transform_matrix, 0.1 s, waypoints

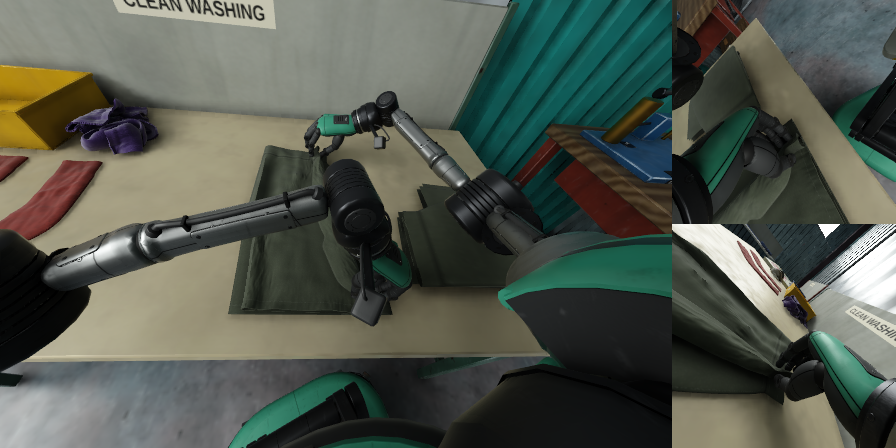R 686 -262 851, 31 29 -91, 32 87 38, 12, tips 15 35 123, 22 60 126, 2 64 126, -14 68 125, -30 66 111. L 263 -180 854, 9 22 -97, 39 89 24, 20, tips 15 -30 125, 22 -66 127, 3 -63 127, -14 -66 124, -31 -69 112. Base. Head -26 40. Camera 161 -37 1224, 55 -33 -77, -43 -90 9
right matrix: -0.896 0.318 0.309 0.686 0.407 0.868 0.286 -0.262 -0.178 0.382 -0.907 0.851; gripper: 0.012; thumb: 0.015 0.035 0.123; index: 0.022 0.060 0.126; middle: 0.002 0.064 0.126; ring: -0.014 0.068 0.125; little: -0.030 0.066 0.111
left matrix: -0.917 0.389 0.092 0.263 0.399 0.891 0.217 -0.180 0.002 0.236 -0.972 0.854; gripper: 0.020; thumb: 0.015 -0.030 0.125; index: 0.022 -0.066 0.127; middle: 0.003 -0.063 0.127; ring: -0.014 -0.066 0.124; little: -0.031 -0.069 0.112
base: 0.000 0.000 0.000
head: -0.451 0.700

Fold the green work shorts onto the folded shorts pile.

right matrix: -0.901 0.327 0.285 0.684 0.391 0.896 0.210 -0.265 -0.187 0.300 -0.935 0.851; gripper: 0.052; thumb: 0.015 0.014 0.125; index: 0.021 0.080 0.125; middle: 0.004 0.080 0.125; ring: -0.013 0.080 0.122; little: -0.028 0.082 0.110
left matrix: -0.916 0.397 0.057 0.261 0.401 0.905 0.142 -0.183 0.005 0.153 -0.988 0.853; gripper: 0.056; thumb: 0.015 -0.011 0.125; index: 0.021 -0.082 0.125; middle: 0.004 -0.082 0.125; ring: -0.013 -0.082 0.122; little: -0.027 -0.084 0.110
base: 0.000 -0.001 0.000
head: -0.459 0.697
